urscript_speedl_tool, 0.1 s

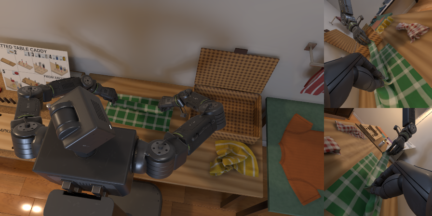R 13 1298 649, -15 99 8, -98 -16 13, 0, tips 14 32 105, 17 43 106, 7 42 106, -10 38 102, -23 40 92. L -259 1299 696, 17 98 3, -97 17 15, 0, tips 10 -32 105, 17 -40 105, 1 -41 106, -11 -38 102, -24 -40 92. Base. Camera 1420, 1 89 45, 100 -1 0

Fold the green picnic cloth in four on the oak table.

speedl(in_tool([0.058, -0.009, 0.061, 0.12, 0.34, 0.05]), a=5) # right
rq_move(255) # right
set_thumb([0.000, 0.000, 0.000]) # right
set_index([0.000, 0.000, 0.000]) # right
set_middle([0.000, 0.000, 0.000]) # right
set_ring([0.000, 0.000, 0.000]) # right
set_little([0.000, 0.000, 0.000]) # right
speedl(in_tool([0.054, 0.011, 0.059, -0.12, 0.32, -0.05]), a=5) # left
rq_move(255) # left
set_thumb([0.000, 0.000, 0.000]) # left
set_index([0.000, 0.000, 0.000]) # left
set_middle([0.000, 0.000, 0.000]) # left
set_ring([0.000, 0.000, 0.000]) # left
set_little([0.000, 0.000, 0.000]) # left
set_base([0.000, 0.000, 0.00])
